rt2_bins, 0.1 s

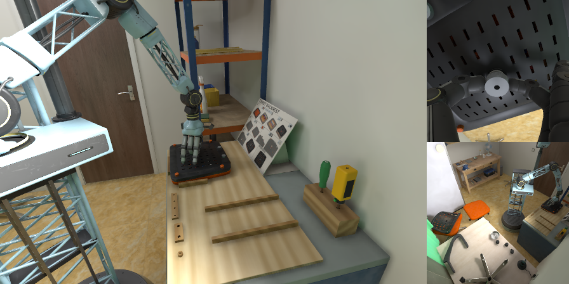R 84 664 81, 1 -2 -100, 41 -91 2, 31, tips 0 -30 158, 30 103 174, 0 24 159, -30 95 176. Base. Camera 798 -8 588, -60 68 -43, 77 64 -5

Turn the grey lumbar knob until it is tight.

0 128 128 128 128 128 126 205 128 126 128 128 127 128 128 131 129 128 128 128 128 128 128
